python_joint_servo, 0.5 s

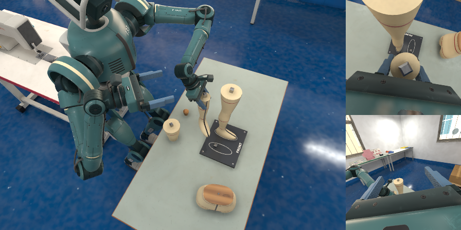R joints 39 40 5 141 -108 71 9, 408 -156 648, 71 70 -7, 71 -70 10, 110. L joints 86 26 -99 112 -127 86 93, 475 69 317, 50 8 -86, 6 -100 -6, 52. Torso joints 391. Base. Camera 662 -525 1175, -29 46 -84, 89 45 -6
right.servo_j([0.676, 0.697, 0.090, 2.455, -1.878, 1.238, 0.163])
right.gripper.move(0.110)
left.servo_j([1.503, 0.456, -1.727, 1.961, -2.223, 1.495, 1.624])
left.gripper.move(0.052)
torso.move(0.391)
base.move(0.000, 0.000, 0.000)

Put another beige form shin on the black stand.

right.servo_j([0.676, 0.696, 0.090, 2.455, -1.878, 1.238, 0.163])
left.servo_j([1.465, 0.213, -1.670, 1.660, -2.165, 1.680, 1.887])
left.gripper.move(0.042)
